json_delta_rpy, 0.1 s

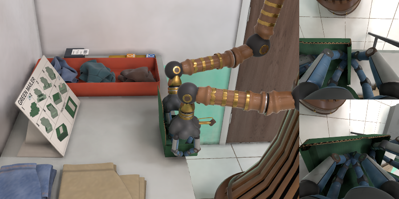R 539 -2 22, -3 47 -88, 69 64 33, 0, tips 0 -5 178, 11 2 181, 3 12 181, -7 5 179. L 532 121 25, 0 0 -100, -72 70 0, 15, tips 0 18 173, 16 -2 171, 2 -16 172, -16 2 171. Base. Camera 780 1220 976, -8 -84 -53, -100 8 2

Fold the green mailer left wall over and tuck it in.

{"left": {"grip": 0.00, "thumb": {"thumb_x": 0.0, "thumb_y": -1.1, "thumb_z": -0.2}, "middle": {"middle_x": 0.2, "middle_y": 1.0, "middle_z": -0.1}}}
